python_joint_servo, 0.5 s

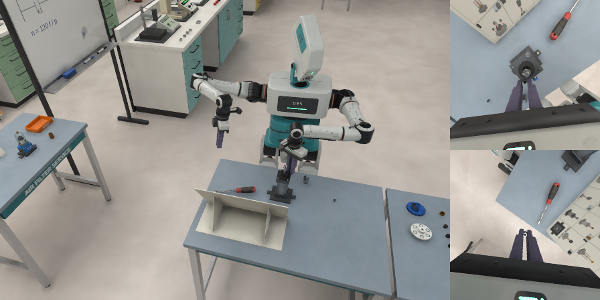R joints 142 71 -124 118 -77 100 -72, 375 -373 260, 6 -12 -99, 92 40 0, 9. L joints 94 14 -88 99 -86 92 50, 402 2 163, 1 0 -100, -58 -82 0, 14. Torso joints 364. Base. Camera 1636 -54 1348, -74 -17 -65, -20 98 -3
right.servo_j([2.471, 1.243, -2.158, 2.053, -1.342, 1.739, -1.250])
right.gripper.move(0.009)
left.servo_j([1.634, 0.250, -1.537, 1.730, -1.508, 1.611, 0.864])
left.gripper.move(0.014)
torso.move(0.364)
base.move(0.000, 0.000, 0.000)

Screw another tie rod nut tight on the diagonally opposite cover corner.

right.gripper.move(0.000)
left.servo_j([1.631, 0.247, -1.534, 1.724, -1.508, 1.616, 0.796])
left.gripper.move(0.000)
